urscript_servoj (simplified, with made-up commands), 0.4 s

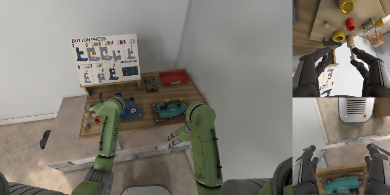R joints 0 -61 90 89 105 164 15, 335 -197 98, 0 0 -100, 0 100 0, 126, tips 18 -74 147, 18 74 147, -18 74 147, -18 -74 147. L joints -10 0 20 102 99 114 89, 558 287 105, 46 61 -64, -70 69 17, 54, tips 18 35 147, 18 -35 147, -18 -35 147, -18 35 147. Torso joints 670. Base. Camera 110 -2 706, 66 -2 -75, -3 -100 0
right: servoj([-0.0016, -1.0612, 1.5784, 1.5457, 1.8371, 2.8704, 0.2679])
right: rq_move(0)
right: set_thumb([0.018, -0.074, 0.147])
right: set_index([0.018, 0.074, 0.147])
right: set_middle([-0.018, 0.074, 0.147])
right: set_ring([-0.018, -0.074, 0.147])
left: servoj([-0.1776, -0.0026, 0.3556, 1.7836, 1.7276, 1.9927, 1.5550])
left: rq_move(147)
left: set_thumb([0.018, 0.035, 0.147])
left: set_index([0.018, -0.035, 0.147])
left: set_middle([-0.018, -0.035, 0.147])
left: set_ring([-0.018, 0.035, 0.147])
set_torso([0.670])
set_base([0.000, 0.000, 0.0000])

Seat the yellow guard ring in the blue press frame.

left: servoj([-0.1755, 0.0145, 0.3144, 1.7785, 1.7373, 1.9274, 1.7580])
left: rq_move(146)
set_base([0.000, 0.000, 0.0002])
